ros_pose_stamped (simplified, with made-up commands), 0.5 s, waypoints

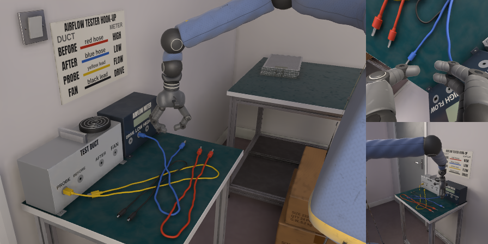R 845 -200 86, 5 -1 -100, 58 81 2, 29, tips 0 -27 159, 15 25 160, -15 25 160. Camera 16 696 685, 59 -69 -42, -76 -65 1
pose: {position: {x: 0.8453, y: -0.1998, z: 0.0861}, orientation: {x: 0.304, y: 0.952, z: 0.004, w: 0.026}}
gripper: {position: 0.0292}
thumb: {thumb_x: 0.0000, thumb_y: -0.0268, thumb_z: 0.1587}
index: {index_x: 0.0152, index_y: 0.0249, index_z: 0.1597}
middle: {middle_x: -0.0152, middle_y: 0.0248, middle_z: 0.1599}

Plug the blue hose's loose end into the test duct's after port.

pose: {position: {x: 0.8156, y: -0.2374, z: 0.0716}, orientation: {x: 0.501, y: 0.865, z: -0.005, w: 0.027}}
gripper: {position: 0.0291}
thumb: {thumb_x: 0.0000, thumb_y: -0.0273, thumb_z: 0.1586}
index: {index_x: 0.0152, index_y: 0.0249, index_z: 0.1596}
middle: {middle_x: -0.0152, middle_y: 0.0247, middle_z: 0.1600}
